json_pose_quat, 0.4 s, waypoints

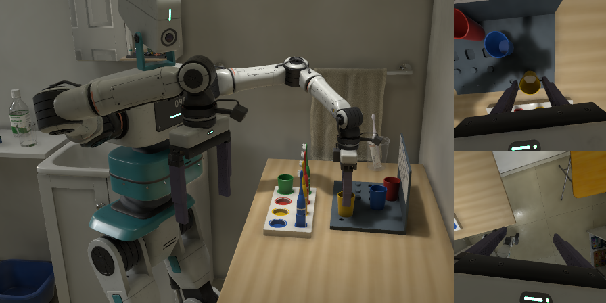R 497 -353 345, 0 0 -100, 0 -100 0, 128. L 504 345 75, 0 0 -100, 44 -90 0, 66. Base. Camera 1112 -1115 816, -55 76 -35, 82 58 -4
{"right": {"position": [0.497, -0.353, 0.345], "rotation": [0.000, -1.000, 0.000, 0.000], "gripper": 0.128}, "left": {"position": [0.504, 0.345, 0.075], "rotation": [0.000, -0.974, -0.226, 0.001], "gripper": 0.066}, "base": [0.000, 0.000, 0.000]}

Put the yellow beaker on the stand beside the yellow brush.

{"left": {"position": [0.503, 0.344, 0.082], "rotation": [0.000, -0.974, -0.226, 0.000], "gripper": 0.050}}
